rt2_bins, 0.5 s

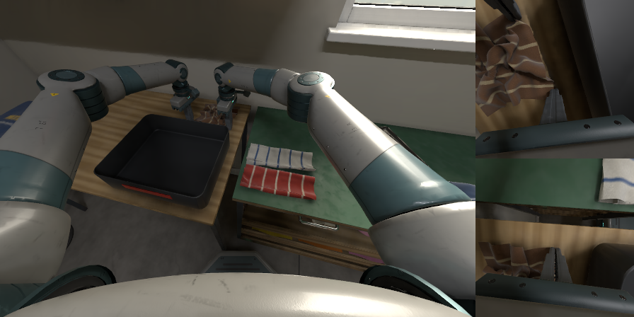R 751 44 13, 2 -1 -100, -95 31 -2, 3. L 778 240 14, 1 0 -100, -91 42 -1, 0. Base. Head 0 52. Camera 130 1 552, 61 0 -79, 0 -100 0

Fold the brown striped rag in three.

0 128 128 129 128 128 128 244 128 128 132 129 127 130 225 128 128 128 128 128
